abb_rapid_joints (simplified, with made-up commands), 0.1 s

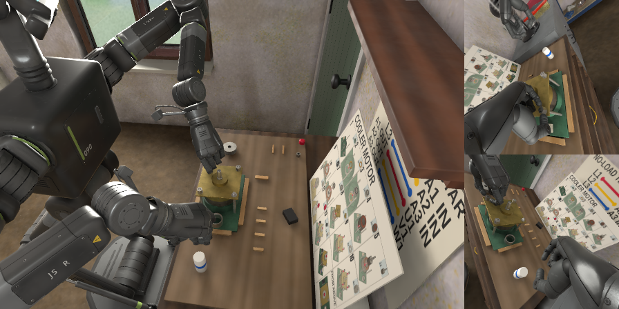R joints 119 71 -109 129 85 -56 26, 394 -214 164, 0 0 -100, 82 58 -1, 9, tips 17 30 106, 18 65 108, 6 43 74, -10 40 66, -21 39 59. L joints 123 37 -126 131 66 -34 42, 365 52 101, 10 6 -99, -45 89 1, 9, tips 18 -30 107, 18 -64 108, 7 -44 74, -10 -41 66, -21 -39 60. Torso joints 290. Base. Camera 546 -530 744, -13 70 -70, 99 15 -3
T_ROB_R: MoveAbsJ [119.3,71.2,-109.2,129.5,85.0,-55.9,26.4], v10, fine, tool0;
T_ROB_R: g_MoveTo 8.9;
T_ROB_R: Set_thumb [16.9,30.0,106.1];
T_ROB_R: Set_index [17.8,64.6,108.1];
T_ROB_R: Set_middle [6.2,43.3,74.0];
T_ROB_R: Set_ring [-9.7,40.4,65.5];
T_ROB_R: Set_little [-21.5,39.0,59.1];
T_ROB_L: MoveAbsJ [122.6,36.6,-126.0,130.6,65.8,-33.8,41.9], v10, fine, tool0;
T_ROB_L: g_MoveTo 9.2;
T_ROB_L: Set_thumb [17.9,-29.7,106.8];
T_ROB_L: Set_index [17.5,-64.1,108.0];
T_ROB_L: Set_middle [6.5,-43.7,73.8];
T_ROB_L: Set_ring [-9.8,-40.7,65.6];
T_ROB_L: Set_little [-21.3,-38.7,59.8];
Set_torso [289.8];
Set_base [0.0,0.0,0.0];

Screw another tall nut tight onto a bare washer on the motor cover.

T_ROB_R: MoveAbsJ [119.3,71.3,-109.2,129.5,85.1,-55.9,26.3], v10, fine, tool0;
T_ROB_R: g_MoveTo 9.1;
T_ROB_R: Set_thumb [17.0,29.9,106.2];
T_ROB_R: Set_index [18.4,65.2,108.1];
T_ROB_R: Set_middle [6.2,43.3,73.6];
T_ROB_R: Set_ring [-9.7,40.4,65.4];
T_ROB_R: Set_little [-21.0,39.0,58.8];
T_ROB_L: MoveAbsJ [118.2,35.1,-119.6,134.3,55.0,-51.0,67.4], v300, fine, tool0;
T_ROB_L: g_MoveTo 9.6;
T_ROB_L: Set_thumb [17.9,-29.6,106.8];
T_ROB_L: Set_index [17.5,-63.7,108.0];
T_ROB_L: Set_middle [6.5,-43.8,74.0];
T_ROB_L: Set_ring [-9.6,-40.4,64.9];
T_ROB_L: Set_little [-20.8,-38.8,59.6];
Set_base [0.0,-0.1,0.0];
